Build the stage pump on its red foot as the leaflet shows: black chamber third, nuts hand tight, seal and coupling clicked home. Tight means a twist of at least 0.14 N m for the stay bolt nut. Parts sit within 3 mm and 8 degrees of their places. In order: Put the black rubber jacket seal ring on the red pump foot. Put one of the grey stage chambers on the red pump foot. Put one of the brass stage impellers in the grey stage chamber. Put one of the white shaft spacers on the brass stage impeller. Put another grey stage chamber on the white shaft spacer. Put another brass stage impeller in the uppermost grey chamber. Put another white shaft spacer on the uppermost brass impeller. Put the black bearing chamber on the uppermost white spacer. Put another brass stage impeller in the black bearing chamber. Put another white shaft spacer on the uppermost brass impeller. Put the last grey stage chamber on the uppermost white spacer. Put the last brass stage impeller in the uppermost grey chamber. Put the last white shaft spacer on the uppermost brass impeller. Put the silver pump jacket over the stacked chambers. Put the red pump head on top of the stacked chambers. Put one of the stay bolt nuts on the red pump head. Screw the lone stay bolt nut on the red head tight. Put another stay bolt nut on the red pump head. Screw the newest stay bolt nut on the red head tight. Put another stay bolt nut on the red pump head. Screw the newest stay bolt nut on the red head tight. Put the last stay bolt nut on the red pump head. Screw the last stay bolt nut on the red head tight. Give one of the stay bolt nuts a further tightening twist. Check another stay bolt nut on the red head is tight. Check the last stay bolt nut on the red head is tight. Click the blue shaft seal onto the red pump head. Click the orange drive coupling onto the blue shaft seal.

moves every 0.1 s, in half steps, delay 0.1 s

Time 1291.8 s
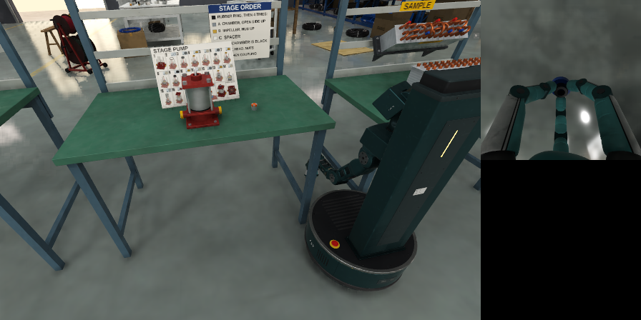C537 R630810598500600500502500400022t500483652i518510653m483510653e642739517

hold
hold
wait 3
R500498500
R500492500e500494498
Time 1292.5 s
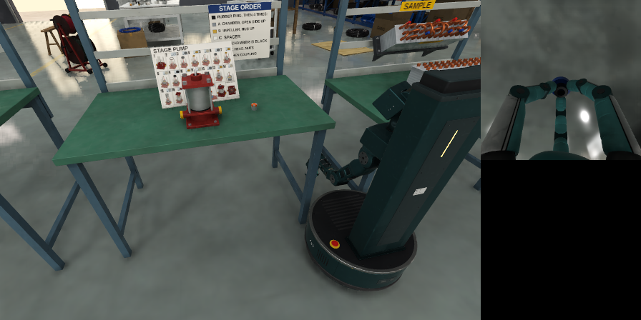C537 R630809598500600500502500400022t500483652i518510653m483510653e642739516

R500486500e500486498
R500478500e500478500
R500472500e500472500
R500466500e500464500
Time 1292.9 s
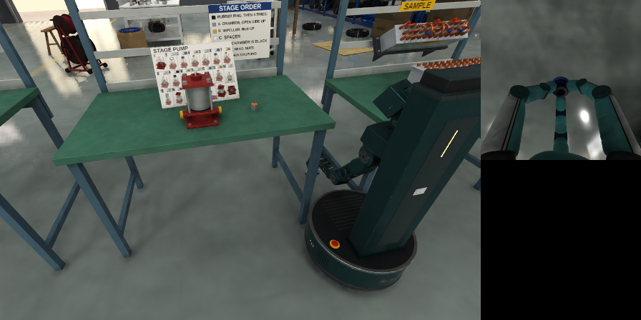C537 R630806598500600500502500400022t500483652i518510653m483510653e642737516

R500460500e500460498
R500452500e500460498
R500450500e500460498
R500452500e500460498
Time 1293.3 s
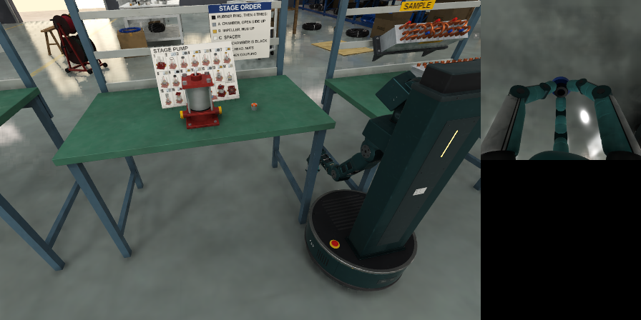C537 R630797598500600500502500400022t500483652i518510653m483510653e642729516

R500458500e500460498
R500460500e500460498
R500460500e500460500
R500462500e500460500
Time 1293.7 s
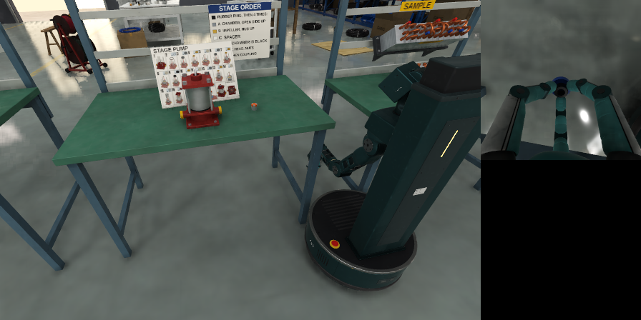C537 R630788598500600500502500400022t500483652i518510653m483510653e642721516

R500460500e500460498
R500460500e500460498
R500462500e500460500
R500462500e500460500
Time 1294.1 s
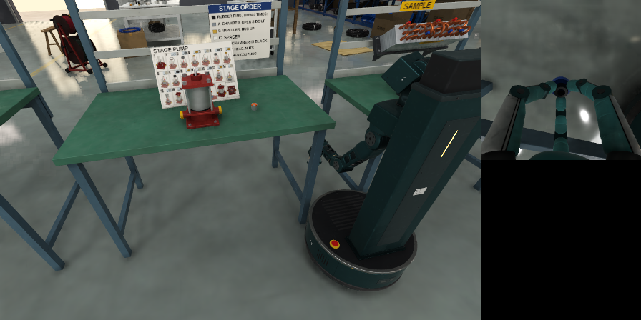C537 R630779598500600500502500400022t500483652i518510653m483510653e642712516

R500460500e500460500
R500456500e500460498
R500458500e500460498
R500460500e500460500
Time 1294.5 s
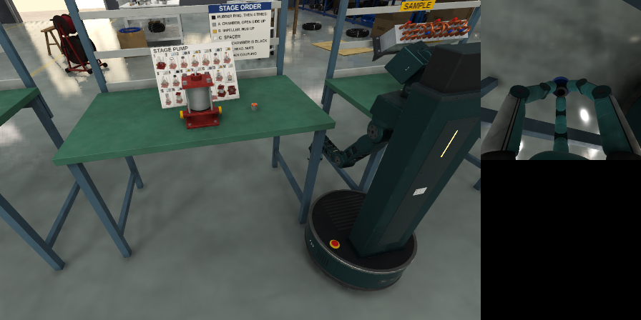C537 R630771598500600500502500400022t500483652i518510653m483510653e642704516

R500464500e500460500
R500462500e500460500
R500460500e500460500
R500460500e500460500
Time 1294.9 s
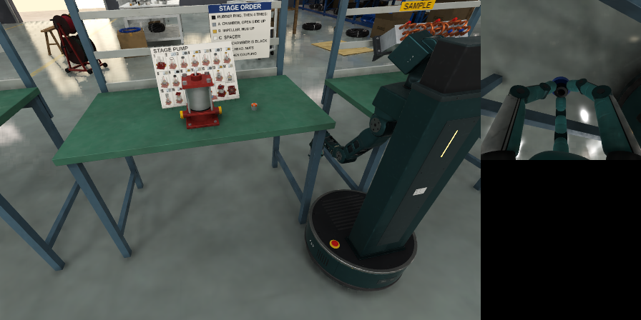C537 R630762598500600500502500400022t500483652i518510653m483510653e642695516

R500460500e500460500
R500460500e500460500
R500460500e500460500
R500460500e500460500
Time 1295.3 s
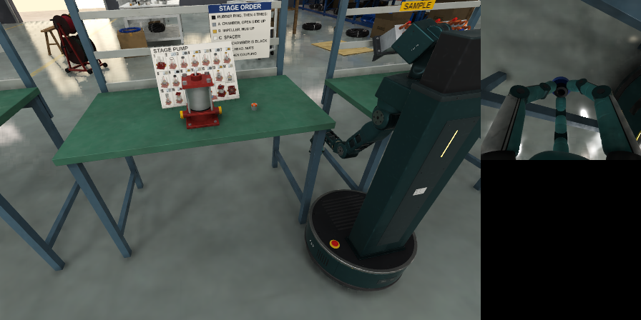C537 R630754598500600500502500400022t500483652i518510653m483510653e642687516

R500458500e500460498
R500458500e500460498
R500462500e500460500
R500462500e500460500
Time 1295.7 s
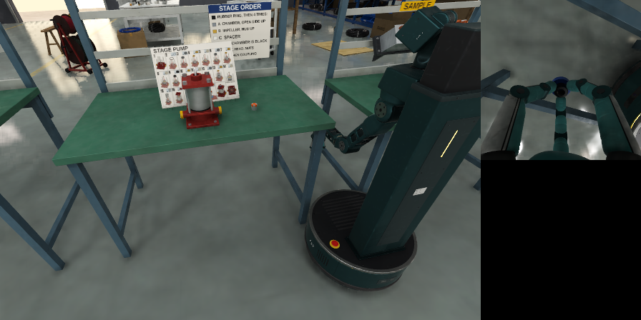C537 R630745598500600500502500400022t500483652i518510653m483510653e642678516

R500462500e500460500
R500460500e500460500
R500460500e500460500
R500458500e500460498
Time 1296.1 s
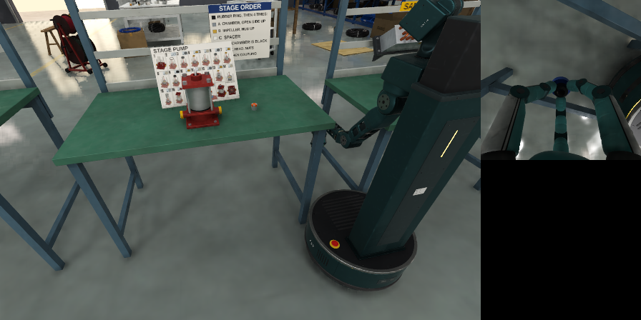C537 R630737598500600500502500400022t500483652i518510653m483510653e642670516

R500458500e500460498
R500460500e500460500
R500462500e500460500
R500462500e500460500
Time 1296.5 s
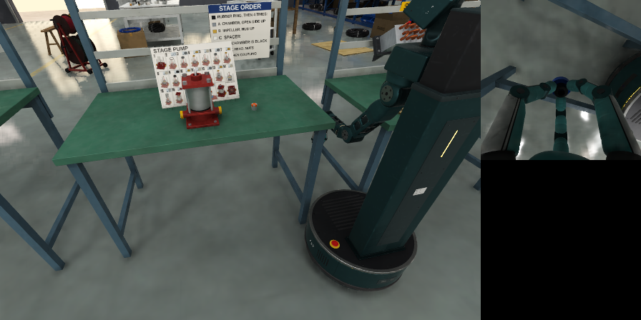C537 R630729598500600500502500400022t500483652i518510653m483510653e642662516

R500460500e500460500
R500462500e500460500
R500468500e500458500
R500476500e500464502
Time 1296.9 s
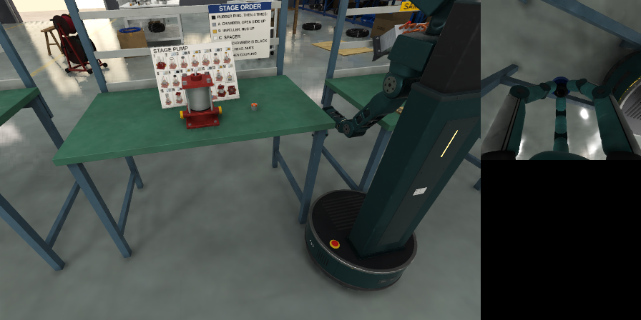C537 R630720598500600500502500400022t500483652i518510653m483510653e642653516

R500484500e500478500
R500492500e500492500
Re500498498
hold
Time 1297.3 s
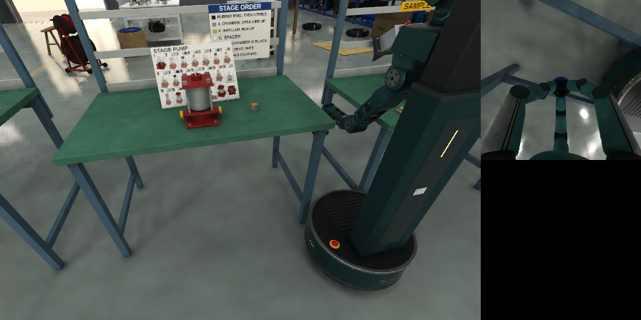C537 R630717598500600500502500400022t500483652i518510653m483510653e642648516

hold
R500496500
R500492500e500494500
R500486500e500486500
R500478500e500478500
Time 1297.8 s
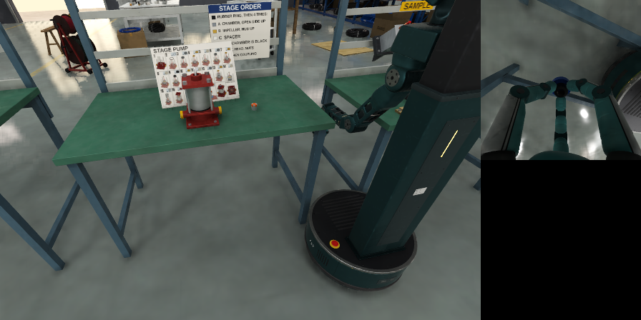C537 R630716598500600500502500400022t500483652i518510653m483510653e642647516

R500472500e500470500
R500464500e500464500
R500458500e500460500
R500452500e500460498
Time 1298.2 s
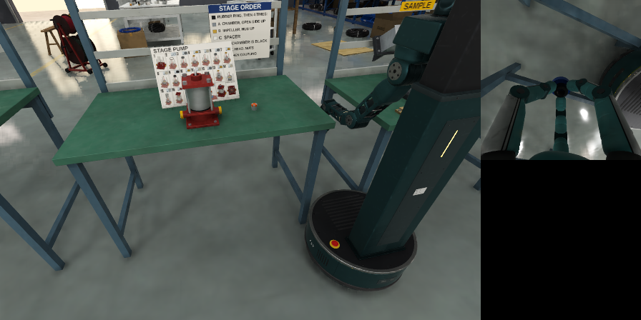C537 R630709598500600500502500400022t500483652i518510653m483510653e642642516

R500450500e500460498
R500452500e500460498
R500458500e500458500
R500458500e500458500
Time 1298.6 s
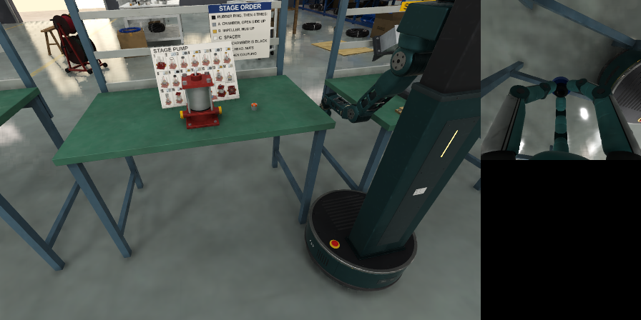C537 R630699598500600500502500400022t500483652i518510653m483510653e642633516

R500456500e500458500
R500458500e500458500
R500460500e500458500
R500458500e500460498
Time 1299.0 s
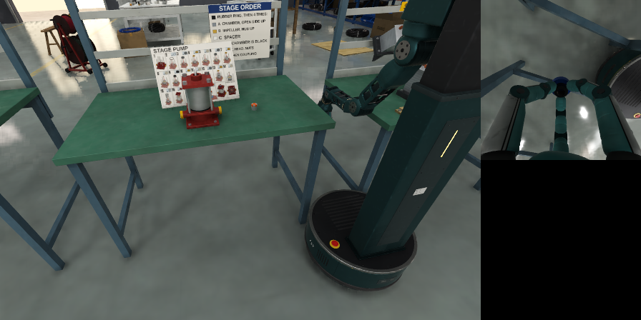C537 R630690598500600500502500400022t500483652i518510653m483510653e642624516

R500458500e500460498
R500460500e500460498
R500460500e500460500
R500460500e500460500
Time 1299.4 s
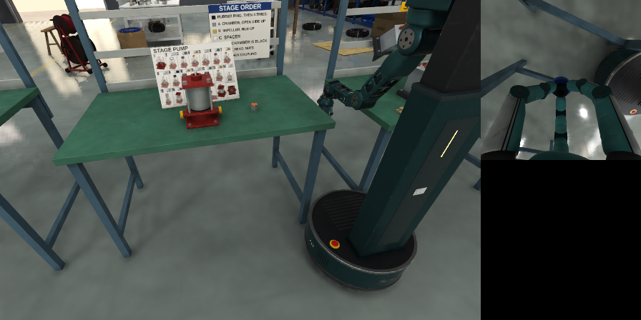C537 R630682598500600500502500400022t500483652i518510653m483510653e642616516

R500460500e500458500
R500460500e500458500
R500460500e500458500
R500458500e500458500
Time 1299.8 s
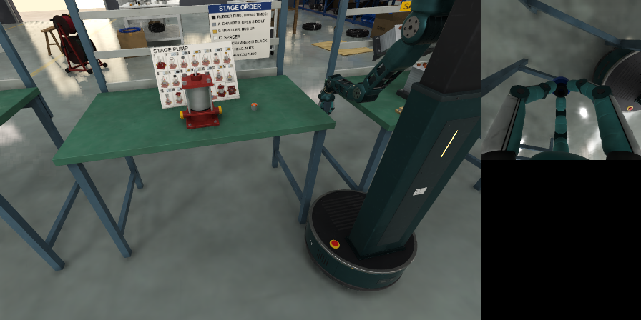C537 R630673598500600500502500400022t500483652i518510653m483510653e642607516

R500456500e500458498
R500456500e500458498
R500458500e500458500
R500460500e500458500
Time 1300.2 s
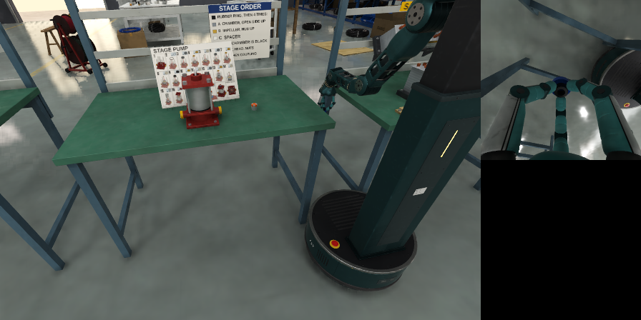C537 R630664598500600500502500400022t500483652i518510653m483510653e642598516

R500458500e500460500
R500458500e500460498
R500460500e500460498
R500462500e500460500
